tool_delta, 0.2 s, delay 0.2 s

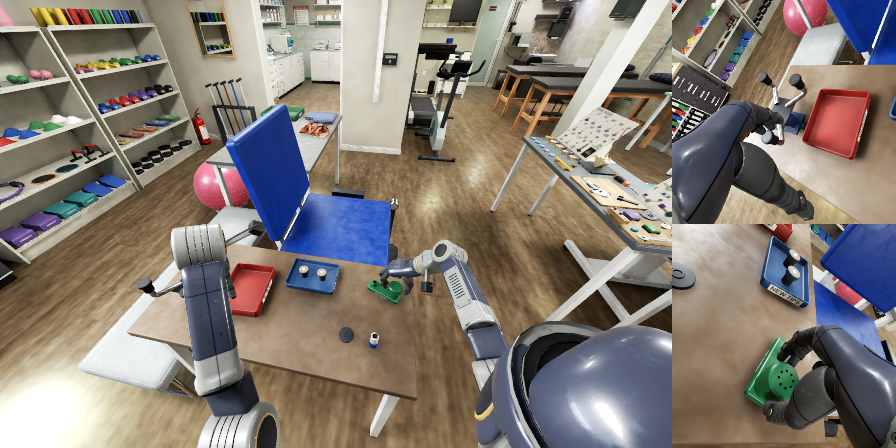R 200 693 482, 1 100 0, -87 1 49, 52, tips 15 13 124, 24 80 125, 6 80 125, -10 40 66, -21 39 60. L -275 478 362, 0 100 0, 64 0 -76, 96, tips 15 12 123, 21 -106 124, 4 -106 125, -13 -107 122, -28 -104 102. Base. Camera 1557, 0 65 76, 100 0 0

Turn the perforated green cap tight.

R498500499499500402501t500500500i500500500m500500500r500500500l500500500 L500500500 B500500500
